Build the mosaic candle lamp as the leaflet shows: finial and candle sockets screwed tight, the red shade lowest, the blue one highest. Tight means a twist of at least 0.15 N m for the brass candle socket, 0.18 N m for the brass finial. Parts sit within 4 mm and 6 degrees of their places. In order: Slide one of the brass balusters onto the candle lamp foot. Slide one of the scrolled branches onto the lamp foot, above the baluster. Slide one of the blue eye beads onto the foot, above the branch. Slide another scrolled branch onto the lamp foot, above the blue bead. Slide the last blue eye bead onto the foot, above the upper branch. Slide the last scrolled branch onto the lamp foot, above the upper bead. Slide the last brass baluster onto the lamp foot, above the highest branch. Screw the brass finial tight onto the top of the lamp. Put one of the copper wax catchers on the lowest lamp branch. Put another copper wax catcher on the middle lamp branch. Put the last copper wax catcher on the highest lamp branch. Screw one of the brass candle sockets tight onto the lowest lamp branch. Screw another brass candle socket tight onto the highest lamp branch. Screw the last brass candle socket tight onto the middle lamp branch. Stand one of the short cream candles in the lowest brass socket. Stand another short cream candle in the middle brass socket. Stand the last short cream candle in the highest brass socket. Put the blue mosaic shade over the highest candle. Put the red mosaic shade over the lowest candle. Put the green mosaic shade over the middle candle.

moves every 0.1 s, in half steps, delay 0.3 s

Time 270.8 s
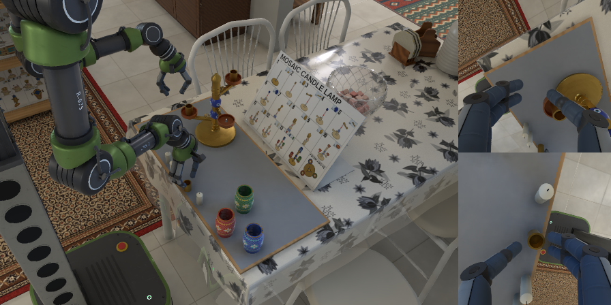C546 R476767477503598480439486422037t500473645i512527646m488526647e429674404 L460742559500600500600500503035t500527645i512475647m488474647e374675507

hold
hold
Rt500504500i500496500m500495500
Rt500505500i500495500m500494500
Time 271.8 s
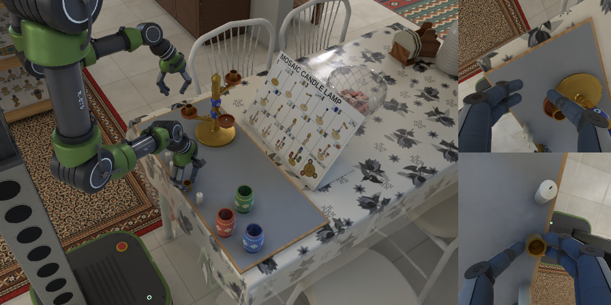C546 R476771476503598480439486422026t500478645i512522646m488520647e429674405 L460742559500600500600500503035t500527645i512475647m488474647e374675507

Rt500507497i500495498m500493497
R500496498t500512495i500491497m500490496
R500480498t500514494i500490496m500489495
R498460500t500514495i500490497m500489496
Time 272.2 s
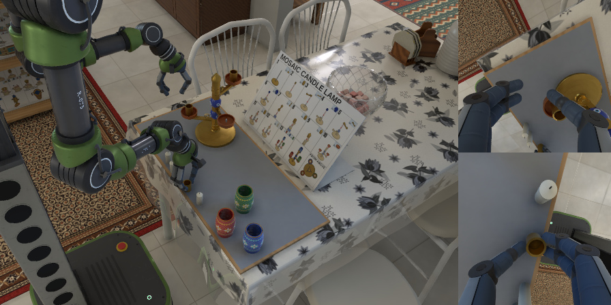C546 R476771476503598480439486422021t500480646i512519647m488517647e429674405 L460742559500600500600500503035t500527645i512475647m488474647e374675507

R500440502500502500500
R501426504
R505408507500504500500
R505394511500504500500
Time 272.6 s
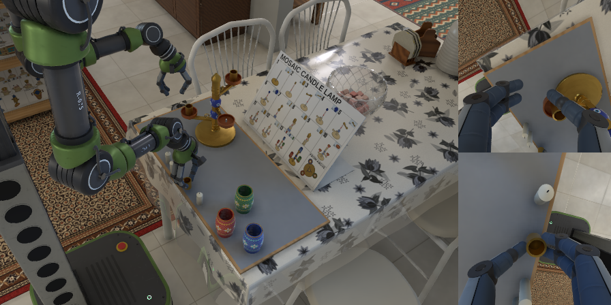C546 R476767476503598480439486422018t500482645i512518646m488516646e429674404 L460742559500600500600500503035t500527645i512475647m488474647e374675507

R508382515500506500500
R511378522500506500500
R518380533500508500500
R526390546500508500500
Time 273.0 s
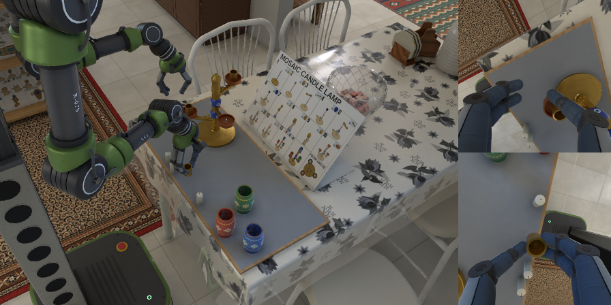C546 R477750478503598480437486423018t500482645i512518646m488516646e427673400 L460742559500600500600500503035t500527645i512475647m488474647e374675507

R538408565498508500500
R548430583498508500500
R556454596498508500500
R561476605500508500500
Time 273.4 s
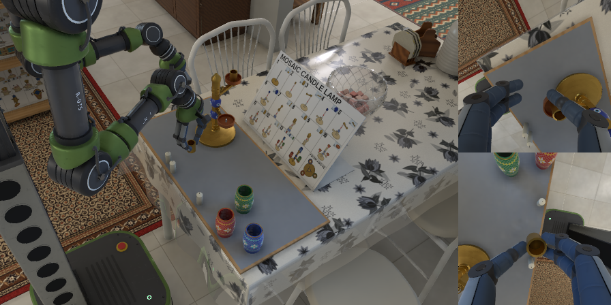C546 R481730484502598481434487426018t500482645i512518646m488516646e428674403 L460742559500600500600500503035t500527645i512475647m488474647e374675507

R563494607500506500500
R561506605500506500500
R556518596500506500500
R550526585
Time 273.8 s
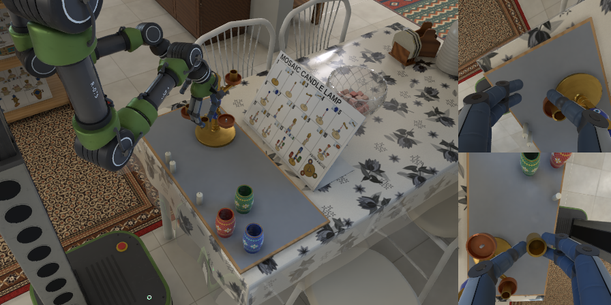C546 R491723502501598480430486430018t500482645i512518646m488516646e437674421 L460742559500600500600500503035t500527645i512475647m488474647e374675507

R538530565502504498500
R526528546
R513518524t500512495i500489496
hold
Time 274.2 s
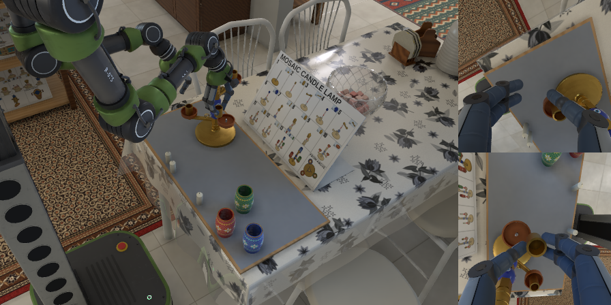C546 R501726519499598479428485432018t500482645i512518646m488516646e447670440 L460742559500600500600500503035t500527645i512475647m488474647e373675507

hold
hold
hold
hold
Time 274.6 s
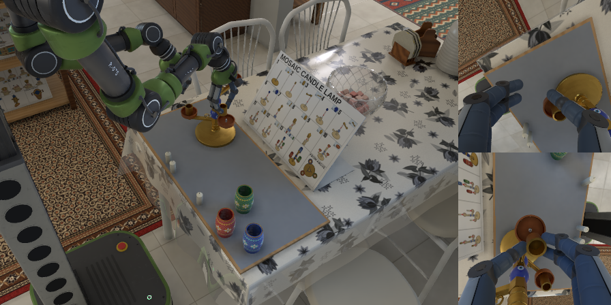C546 R503730524500598480427486433018t500482645i512518646m488516646e451668446 L460742559500600500600500503035t500527645i512475647m488474647e373675507

R500500498
hold
R501500496
hold
hold
